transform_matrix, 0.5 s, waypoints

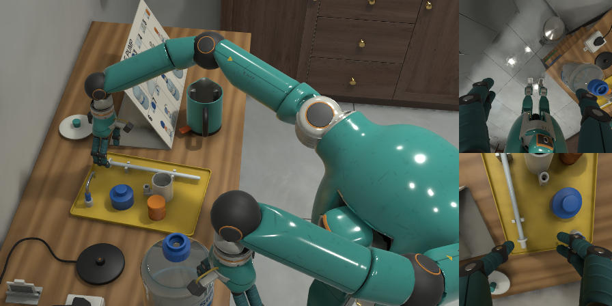R 352 -687 113, -1 3 -100, 82 57 1, 68, tips 0 -43 145, 12 42 147, -12 42 147. L 507 32 442, 0 0 -100, 0 -100 0, 126, tips 0 75 145, 12 -74 147, -12 -74 147. Base. Camera 872 440 1364, -45 -53 -72, -79 62 4
right matrix: -0.574 0.819 -0.010 0.352 0.818 0.574 0.027 -0.687 0.028 0.007 -1.000 0.113; gripper: 0.068; thumb: 0.000 -0.043 0.145; index: 0.012 0.042 0.147; middle: -0.012 0.042 0.147
left matrix: 1.000 0.001 0.002 0.507 0.001 -1.000 -0.003 0.032 0.002 0.003 -1.000 0.442; gripper: 0.126; thumb: 0.000 0.075 0.145; index: 0.012 -0.074 0.147; middle: -0.012 -0.074 0.147
base: 0.000 0.000 0.000

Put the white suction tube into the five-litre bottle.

right matrix: -0.648 0.762 -0.010 0.343 0.762 0.648 0.024 -0.733 0.024 0.008 -1.000 0.060; index: 0.012 0.043 0.147
left matrix: 1.000 0.001 0.001 0.506 0.001 -1.000 -0.002 0.032 0.001 0.002 -1.000 0.443
base: -0.001 0.000 0.000
